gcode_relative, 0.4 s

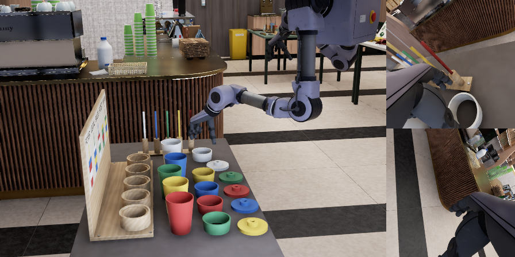R 420 -300 335, -12 -29 -95, 99 -8 -10, 96, tips 15 -12 123, 26 105 124, 5 106 125, -16 106 122, -40 102 103. L 417 293 87, 0 0 -100, -100 3 0, 93, tips 15 7 125, 25 -101 125, 5 -101 125, -11 -40 66, -27 -38 59. Base. Camera -672 1618 670, 62 -72 -30, -76 -65 -2

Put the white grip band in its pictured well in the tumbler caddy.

T2 G91 G1 X3.8 Y3.5 Z-25.4 A0.0 B0.0 C12.8 S92.9
